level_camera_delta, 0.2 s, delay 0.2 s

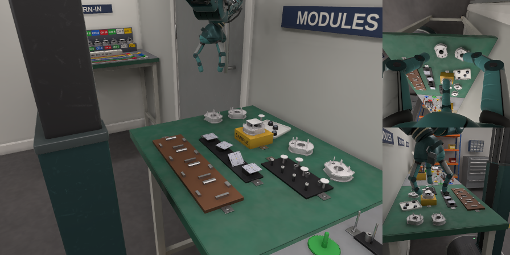R 81 244 1076, 2 98 -20, 100 -3 -7, 77, tips 0 -47 152, 41 24 152, -41 24 152. Base. Camera 429, -1 42 91, 100 2 0

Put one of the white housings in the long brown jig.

R501548469509569489501t500500500i500500500m500500500 B500500500
